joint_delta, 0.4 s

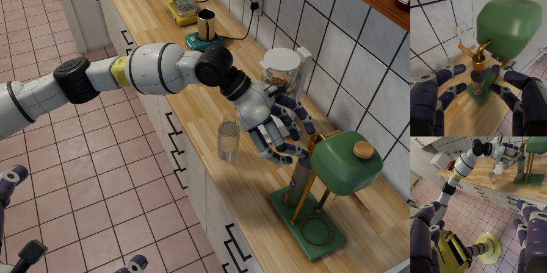R joints 119 56 -56 104 126 -86 129, 510 -244 604, 33 71 -63, 60 -67 -44, 202, tips 29 -117 235, 29 116 235, -29 116 235, -29 -116 235. L joints 99 9 -73 47 -93 57 -92, 1095 -20 321, 59 -52 -62, -65 -76 1, 68, tips 30 47 234, 29 -47 235, -29 -47 234, -29 47 234. Torso joints 549. Camera 649 -522 1116, 19 60 -78, 95 -32 -1

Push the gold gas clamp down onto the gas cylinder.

R499501501500501501499500 L506485496480493497503500t500500500i500500500m500500500r500500500
